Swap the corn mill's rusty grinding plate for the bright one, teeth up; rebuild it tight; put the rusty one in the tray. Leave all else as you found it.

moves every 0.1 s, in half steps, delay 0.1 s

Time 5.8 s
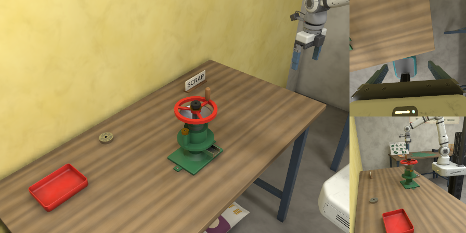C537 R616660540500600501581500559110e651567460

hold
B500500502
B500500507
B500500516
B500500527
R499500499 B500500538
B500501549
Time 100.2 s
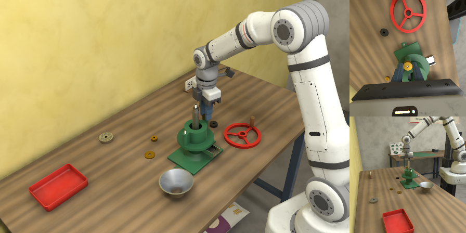C537 R522685496500600500565500424025e565577431

R500500500497382500500
R500500500497380500500
R500500500499380501500
R500500500500382500500
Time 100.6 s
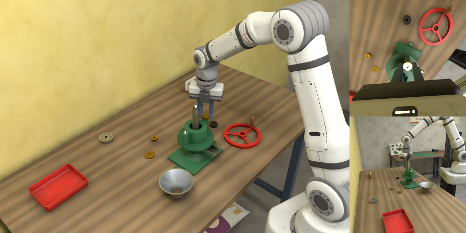C537 R522685496500600500600500496025e565577431

R500500500500382500500
R500500500499382501500
R500500500499380501500
R500500500499380501500
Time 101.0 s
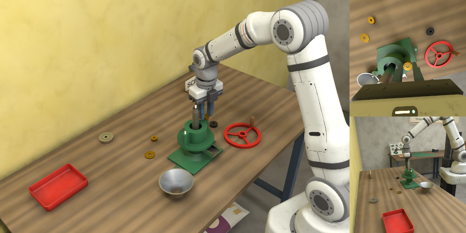C537 R522685496501600500571499571025e565577431

R500500500499380501500
R500500500499382501500
R500500500499382501500
R500500500499382501500
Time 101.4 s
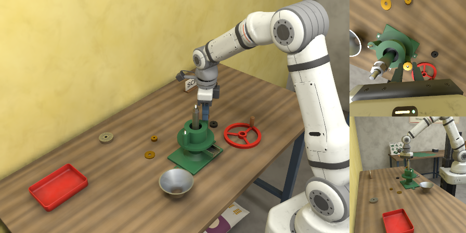C537 R522685496500600501495499600025e565577431

R500500500497380500500
R500500500497380500500
R500500500497382500500
R500500500499382501500
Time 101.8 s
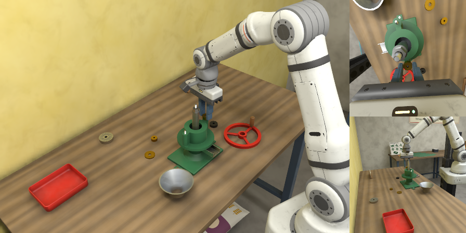C537 R522685496500600500423500563025e565577431

R500500500499382501500
R500500500500380500500
R500500500500388500500
R500500500500428500500
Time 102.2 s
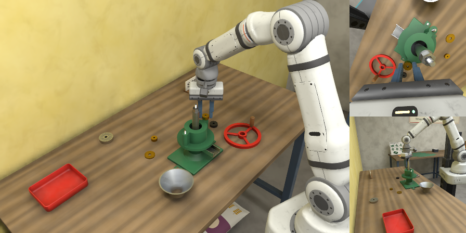C537 R522685496500600500401500486025e565577431

R500500500500470500500
hold
hold
R500500500500500500510
